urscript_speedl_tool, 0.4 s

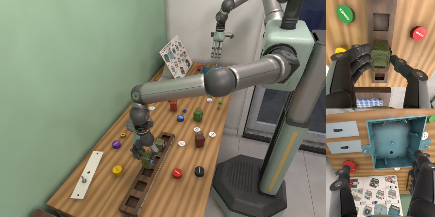R 357 589 1427, -1 100 1, -36 0 -93, 126, tips 0 -75 145, 23 74 147, 0 74 147, -23 74 147. L -112 724 620, 2 100 0, 91 -1 -41, 40, tips 0 29 145, 23 -27 146, 0 -29 147, -23 -28 147. Base. Camera 859, -3 60 80, 100 5 0

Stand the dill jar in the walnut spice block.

speedl(in_tool([0.001, 0.000, 0.000, 0.01, 0.00, 0.00]), a=5) # right
rq_move(0) # right
set_thumb([0.000, 0.000, 0.000]) # right
set_index([0.000, 0.000, 0.000]) # right
set_middle([0.000, 0.000, 0.000]) # right
set_ring([0.000, 0.000, 0.000]) # right
speedl(in_tool([-0.036, -0.001, 0.036, 0.00, 0.00, -0.10]), a=5) # left
rq_move(203) # left
set_thumb([0.000, 0.000, 0.000]) # left
set_index([0.000, 0.000, 0.000]) # left
set_middle([0.000, 0.000, 0.000]) # left
set_ring([0.000, 0.000, 0.000]) # left
set_base([0.000, 0.000, 0.000])
